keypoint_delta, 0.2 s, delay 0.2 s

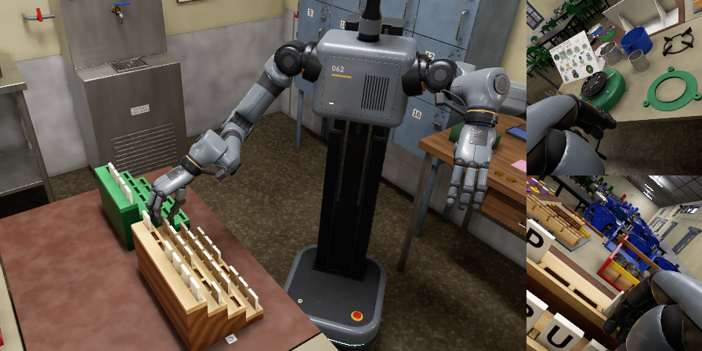R -252 781 962, -22 96 -15, -80 -27 -54, 17, tips 16 30 124, 25 64 124, 6 63 124, -13 40 67. L 429 574 818, 0 100 0, 32 0 95, 96, tips 17 13 122, 29 -106 123, 6 -107 125, -18 -107 121. Camera 954, 1 56 83, 100 -1 0

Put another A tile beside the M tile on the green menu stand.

R499522499489496493511503508t500509500i500493500m500493500r500500500 L500500500
